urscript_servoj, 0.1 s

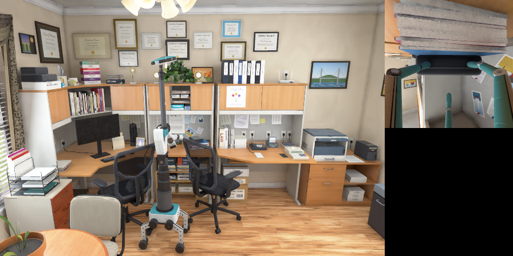R joints -4 41 69 47 -60 -68 32, -147 -1001 147, -79 -57 -21, 42 -76 49, 111, tips 0 -62 199, 54 31 200, -53 31 199. Torso joints 374. Base. Camera -679 2441 1145, 14 -96 -24, -99 -15 0
servoj([-0.0715, 0.7209, 1.2020, 0.8117, -1.0468, -1.1895, 0.5503])
rq_move(94)
set_thumb([0.000, -0.062, 0.199])
set_index([0.054, 0.031, 0.200])
set_middle([-0.053, 0.031, 0.199])
set_torso([0.374])
set_base([0.000, 0.000, 0.0000])

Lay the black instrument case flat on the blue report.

servoj([-0.0877, 0.7418, 1.2132, 0.7739, -1.0381, -1.1645, 0.5643])
rq_move(95)
set_index([0.053, 0.031, 0.200])
set_middle([-0.054, 0.031, 0.200])
set_base([0.000, 0.000, -0.0002])
